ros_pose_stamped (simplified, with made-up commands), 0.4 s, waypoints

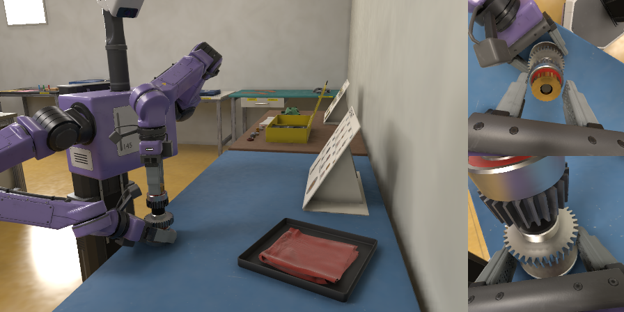R 363 -174 21, 11 86 -50, 99 -12 1, 83. L 364 -173 149, 0 0 -100, -60 80 0, 52. Base. Camera 1025 -782 466, -55 79 -27, 83 56 -2
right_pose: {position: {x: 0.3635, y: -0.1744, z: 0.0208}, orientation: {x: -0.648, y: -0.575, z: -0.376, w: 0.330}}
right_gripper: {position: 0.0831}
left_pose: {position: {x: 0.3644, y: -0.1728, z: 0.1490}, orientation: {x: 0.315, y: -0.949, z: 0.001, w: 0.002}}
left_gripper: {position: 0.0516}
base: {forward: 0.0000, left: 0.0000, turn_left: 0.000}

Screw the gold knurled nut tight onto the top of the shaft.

right_pose: {position: {x: 0.3636, y: -0.1745, z: 0.0206}, orientation: {x: -0.646, y: -0.577, z: -0.372, w: 0.333}}
right_gripper: {position: 0.0730}
left_pose: {position: {x: 0.3643, y: -0.1726, z: 0.1491}, orientation: {x: 0.313, y: -0.950, z: 0.001, w: 0.002}}
left_gripper: {position: 0.0116}
base: {forward: -0.0001, left: 0.0000, turn_left: 0.000}
